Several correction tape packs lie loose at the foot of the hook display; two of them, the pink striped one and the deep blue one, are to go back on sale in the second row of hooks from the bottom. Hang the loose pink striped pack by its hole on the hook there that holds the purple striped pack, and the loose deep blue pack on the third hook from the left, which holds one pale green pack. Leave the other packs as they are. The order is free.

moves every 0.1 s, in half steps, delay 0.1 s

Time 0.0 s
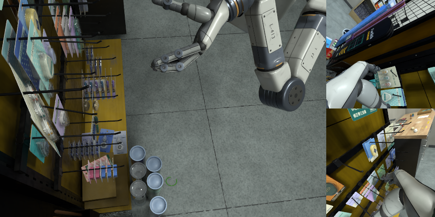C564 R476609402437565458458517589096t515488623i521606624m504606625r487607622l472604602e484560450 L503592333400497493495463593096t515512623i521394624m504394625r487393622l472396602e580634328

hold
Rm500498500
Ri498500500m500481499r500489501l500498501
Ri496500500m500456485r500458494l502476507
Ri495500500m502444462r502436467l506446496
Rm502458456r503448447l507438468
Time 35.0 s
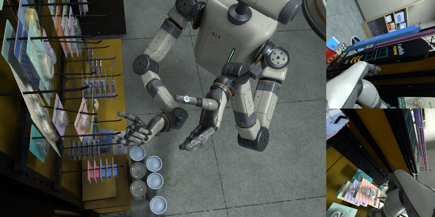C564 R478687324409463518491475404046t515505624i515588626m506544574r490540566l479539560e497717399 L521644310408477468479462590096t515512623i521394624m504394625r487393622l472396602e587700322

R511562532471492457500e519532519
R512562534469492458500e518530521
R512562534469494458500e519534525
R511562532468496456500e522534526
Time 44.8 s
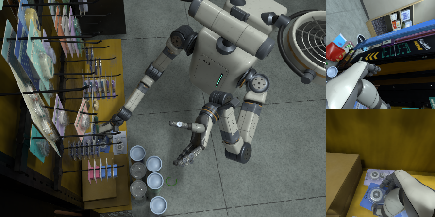C564 R440838359495585447401500510029t514517625i515576626m506544574r490540566l479539560e505779435 L521684310408477468478462590096t515512623i521394624m504394625r487393622l472396602e587740322

Rt502523495i503476494m500500497r500500497
Rt503528493i503474492m500500497l501500497
Rt503531492i503472492m500500497r500500497
Rm500500497r500500497l501500497
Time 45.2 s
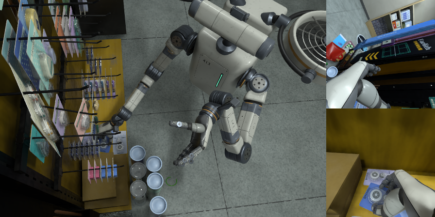C564 R440838359495585447401501510026t515518624i515574625m506544571r490540563l479539557e505779435 L521684310408477468478462590096t515512623i521394624m504394625r487393622l472396602e587740322

Ri504472492m500500497r500500497
Rm500500497r500500497l500500498
Rm500500497r500500497l500500498
R501490502
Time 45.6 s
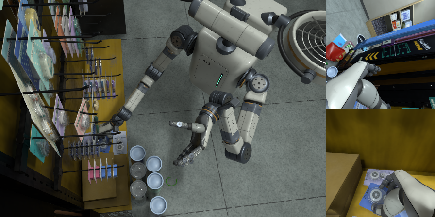C564 R440838359495585447401501510026t515518624i515574625m506544567r490540559l479540554e505779435 L521684310408477468478462590096t515512623i521394624m504394625r487393622l472396602e587740322

R504474505503498501500m500500497r500501498l500501498
R518462509508494506500
R539454508516486509500
R561452507524480515500m500501498r499501499l500501499
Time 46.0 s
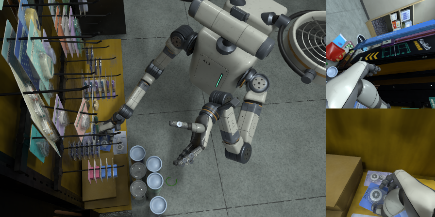C564 R445831360494588452400496505026t515518624i515574625m506544564r491541558l479541552e506779441 L521684310408477468479462590096t515512623i521394624m504394625r487393622l472396602e587740322

R585450503530474519500
R599450500533470523500e515504527
R608446495533466523500r500501499l500501499e511502521
R608444495529466524500e513504513
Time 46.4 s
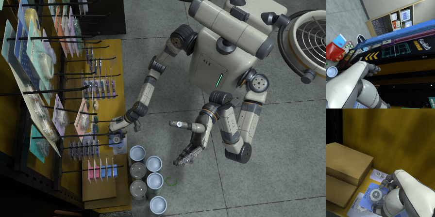C564 R465820361487595472403482482027t515518624i515574625m506545562r490541557l478542552e510780447 L521684310408477468479462590096t515512623i521394624m504394625r487393622l472396602e587740322

R606446494526466521500e514504504
R599450492523466520500e511504496
R586456492520468516500e508504491
R574462494517472513500e506504487
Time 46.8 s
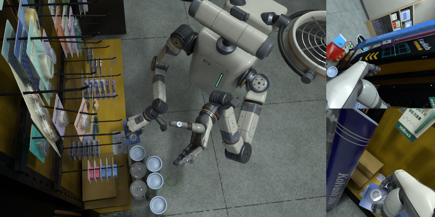C564 R487808360477596485416473453027t515518624i515574625m506545562r490542556l478542551e513781447 L521684310408477468478462590096t515512623i521394624m504394625r487393622l472396602e587740322

R564466495514476510500e506502487
R554472497511480509500e506502487
R542476499511484507500e504502488
R529484499508490504500
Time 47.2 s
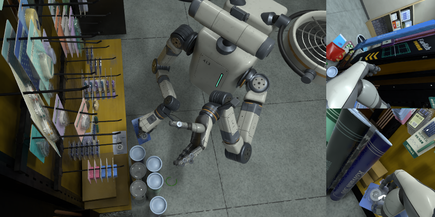C564 R497803360473596490424472441027t515518624i515574625m506545562r490542556l478542551e514782444 L521684310408477468478462590096t515512623i521394624m504394625r487393622l472396602e587740322

hold
R502500499500498500500
hold
R500500500
